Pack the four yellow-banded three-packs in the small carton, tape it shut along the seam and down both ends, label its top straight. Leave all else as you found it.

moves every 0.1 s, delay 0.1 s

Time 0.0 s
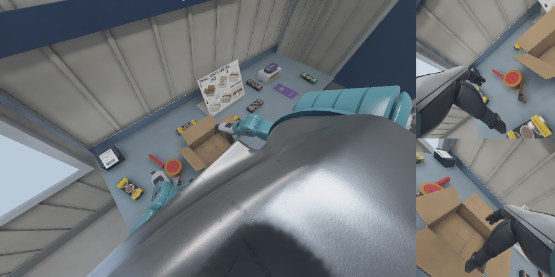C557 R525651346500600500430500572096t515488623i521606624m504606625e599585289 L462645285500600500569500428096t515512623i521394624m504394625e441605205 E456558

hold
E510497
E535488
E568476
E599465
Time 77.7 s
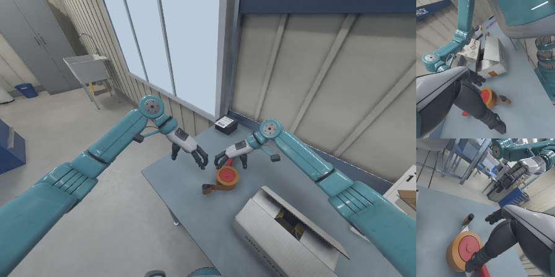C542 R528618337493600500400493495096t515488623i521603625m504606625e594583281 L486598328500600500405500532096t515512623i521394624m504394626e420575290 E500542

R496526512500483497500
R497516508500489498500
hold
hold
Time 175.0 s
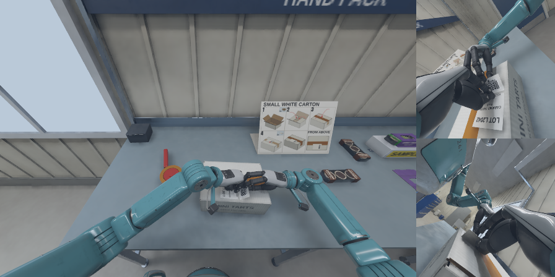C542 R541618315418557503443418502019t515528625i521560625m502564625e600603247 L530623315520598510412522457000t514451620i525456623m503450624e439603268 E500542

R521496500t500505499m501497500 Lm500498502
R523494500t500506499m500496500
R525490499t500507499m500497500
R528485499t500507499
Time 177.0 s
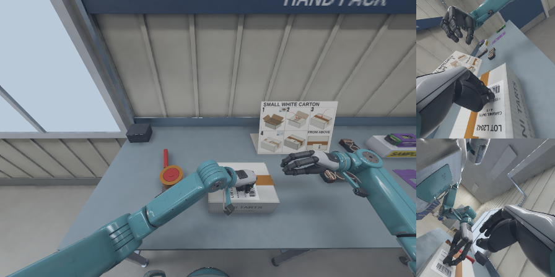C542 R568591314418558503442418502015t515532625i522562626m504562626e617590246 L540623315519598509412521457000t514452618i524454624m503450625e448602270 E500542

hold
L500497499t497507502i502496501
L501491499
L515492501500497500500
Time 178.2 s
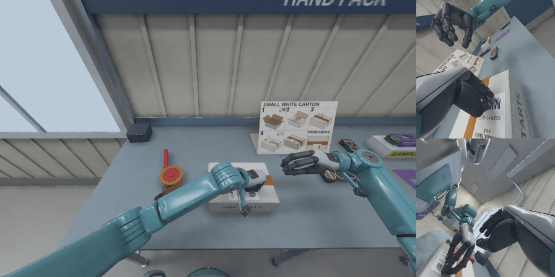C542 R568591314418558503442418502015t515532625i522562626m504562626e616590246 L549623315518598511415521452000t511464620i522450626m504450625e454599274 E500542

Lt503502501i499503499m500501499
Lt504486496i498511495m501507496
R500498500t500496500i500504500m500504500 L498498500t504488496i499508496m501504497e497498504
R500493500t500490500i500510500m500509500 L497485500t503505502i500489502m500488502e493491513
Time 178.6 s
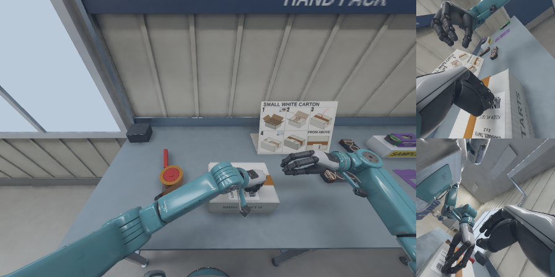C542 R568591314418558503443418502015t515532625i522562626m504562626e617590246 L549623315518598510415521452000t512461620i522457623m504452624e454599274 E500542

R501489500t500485500i500515500m500514500 L490473499t502527504i500466504m499470503e488489515
R500488500t500483500i500517500m500517500 L479469495t502533504i501457503m500466502e482493510
R499491500t500482500i500517500m500518500 L468472492t500528502i499472501m500471500e475498505
R499495500t500486500i500513500m500513500 L461475490t501515500i498483498e469499502
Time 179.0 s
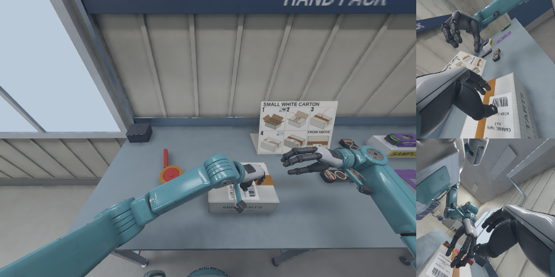C542 R568587314418558503442418502049t515515625i522579626m504579626e617589246 L543613314518598511415521452050t515486624i523421627m504422627e449596278 E500542

L458477490m500493499e466498500
L457478489i499496499
L457478489
L457478489
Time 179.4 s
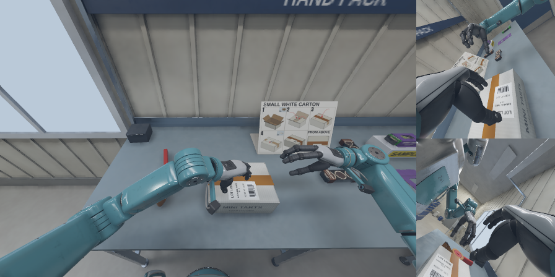C542 R568586314418558503443418502070t515504625i522589626m504589626e618589246 L525603309519598511415522452070t515496624i521411626m504411626e435595278 E500542

L457478489
L457478489
L464482491
L481490495
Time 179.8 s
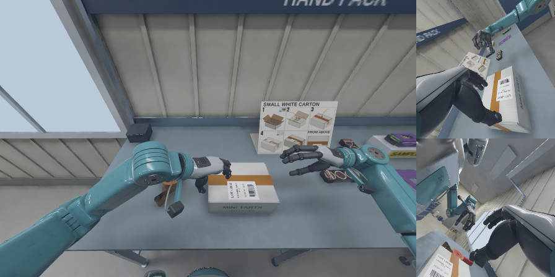C542 R568586314418557503443418502071t515504625i522589626m504589626e618589246 L508594305519598511415521452071t515496624i521411626m504411625e420592277 E500542

hold
L500500500
hold
hold
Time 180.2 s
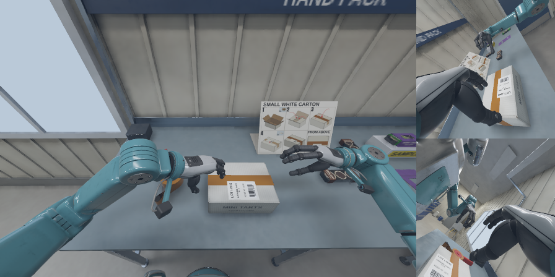C542 R568586314418557503443418502071t515504625i522589626m504589626e617589246 L505592304518598510415521452071t515496624i521411626m504411625e416591276 E500542

hold
hold
hold
hold
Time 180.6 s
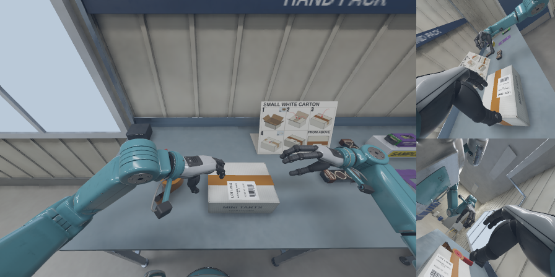C542 R568586314418558503443418502071t515504625i522589626m504589626e618589246 L505592304518598510415521452071t515496624i521411626m504411625e416591276 E500542

hold
hold
hold
hold
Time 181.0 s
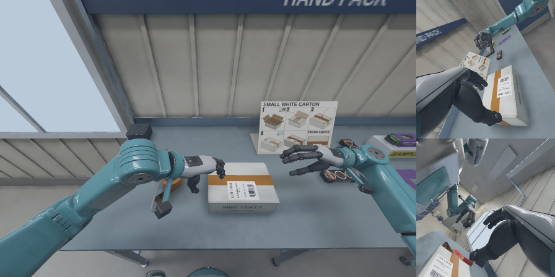C542 R568586314418558503443418502071t515504625i522589626m504589626e618589246 L505592304518598510415521452071t515496624i521411626m504411625e416591276 E500542

done
